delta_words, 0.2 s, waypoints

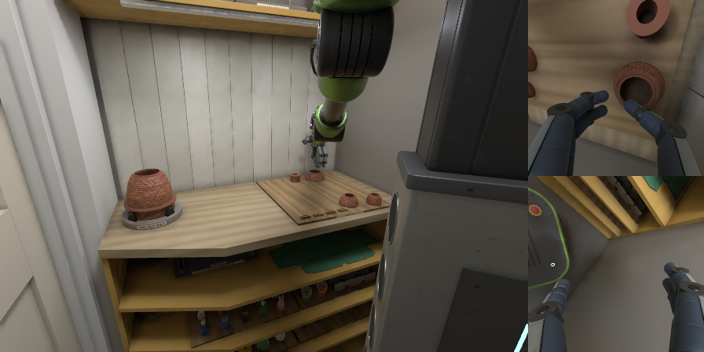R 546 504 587, 9 89 44, 39 -44 81, 126, tips 0 -75 146, 12 74 147, -12 74 147. L 272 331 1165, 8 95 -29, -30 30 91, 21, tips 0 20 145, 12 -19 146, -12 -19 147. Base. Camera 1239, 0 32 95, 100 0 0

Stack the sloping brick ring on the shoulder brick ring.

R left 7 up 3 near 3 tipright 1i500500500m500500500 L left 9 up 2 near 3 tipright 1 open 1t500501500i500500500m500500500 B498502501
